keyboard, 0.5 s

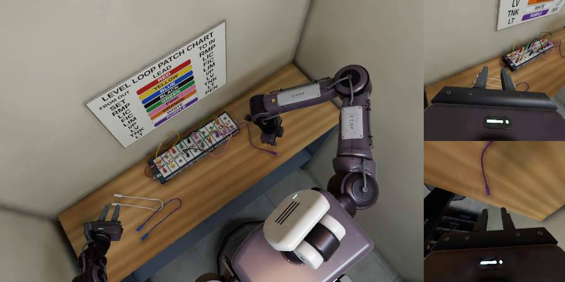R 200 1186 483, 31 95 -4, 38 -9 92, 29. L -412 1078 186, 0 53 85, 100 -1 1, 29. Base. Camera 1319, -5 93 38, 100 5 0

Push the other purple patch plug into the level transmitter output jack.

R> d1 f52 s12 k11 q2 l16 L> a1
